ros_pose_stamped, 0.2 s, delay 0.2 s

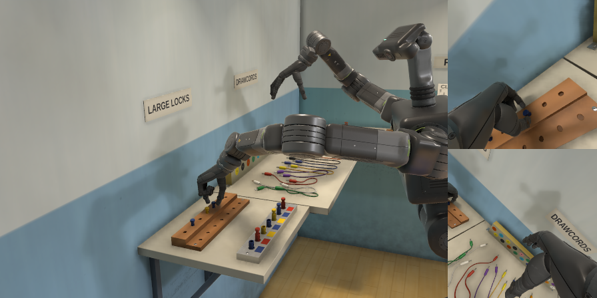R 480 -294 324, 0 0 -100, 100 0 0, 96, tips 15 -12 123, 21 106 124, 4 106 125, -13 107 122, -28 104 102. L 667 110 51, 1 1 -100, -99 16 -1, 10, tips 15 -29 124, 15 -65 126, 6 -43 74, -10 -40 66, -21 -39 59. Base. Camera 266 1295 583, 28 -92 -28, -96 -28 -4
right_pose: {position: {x: 0.4797, y: -0.2941, z: 0.3245}, orientation: {x: 0.707, y: 0.707, z: 0.001, w: 0.000}}
right_gripper: {position: 0.0960}
right_thumb: {thumb_x: 0.0149, thumb_y: -0.0121, thumb_z: 0.1231}
right_index: {index_x: 0.0211, index_y: 0.1057, index_z: 0.1242}
right_middle: {middle_x: 0.0039, middle_y: 0.1063, middle_z: 0.1253}
right_ring: {ring_x: -0.0125, ring_y: 0.1067, ring_z: 0.1216}
right_little: {little_x: -0.0282, little_y: 0.1044, little_z: 0.1022}
left_pose: {position: {x: 0.6673, y: 0.1099, z: 0.0507}, orientation: {x: -0.648, y: 0.762, z: 0.000, w: 0.005}}
left_gripper: {position: 0.0102}
left_thumb: {thumb_x: 0.0150, thumb_y: -0.0289, thumb_z: 0.1241}
left_index: {index_x: 0.0153, index_y: -0.0651, index_z: 0.1257}
left_middle: {middle_x: 0.0062, middle_y: -0.0432, middle_z: 0.0739}
left_ring: {ring_x: -0.0096, ring_y: -0.0403, ring_z: 0.0660}
left_little: {little_x: -0.0212, little_y: -0.0390, little_z: 0.0593}
base: {forward: 0.0000, left: 0.0000, turn_left: 0.000}

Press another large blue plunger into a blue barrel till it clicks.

right_pose: {position: {x: 0.4795, y: -0.2939, z: 0.3245}, orientation: {x: 0.707, y: 0.707, z: 0.001, w: 0.000}}
right_thumb: {thumb_x: 0.0149, thumb_y: -0.0120, thumb_z: 0.1231}
left_pose: {position: {x: 0.6664, y: 0.1100, z: 0.0496}, orientation: {x: -0.648, y: 0.762, z: 0.000, w: 0.005}}
left_gripper: {position: 0.0026}
left_thumb: {thumb_x: 0.0150, thumb_y: -0.0329, thumb_z: 0.1241}
left_index: {index_x: 0.0159, index_y: -0.0573, index_z: 0.1253}
left_middle: {middle_x: 0.0061, middle_y: -0.0433, middle_z: 0.0734}
left_ring: {ring_x: -0.0097, ring_y: -0.0401, ring_z: 0.0661}
left_little: {little_x: -0.0209, little_y: -0.0391, little_z: 0.0590}
base: {forward: -0.0001, left: 0.0000, turn_left: 0.000}
